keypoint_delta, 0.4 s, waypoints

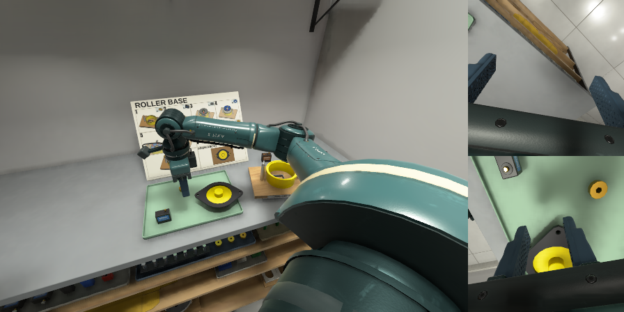R -149 403 413, 1 100 0, -31 0 95, 40. L -372 172 116, 0 100 0, -67 0 -74, 110. Base. Head -48 35. Camera 496, 0 57 82, 100 0 0

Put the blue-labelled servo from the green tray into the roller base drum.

R440514447501501499497501498 L500500500 B500500500
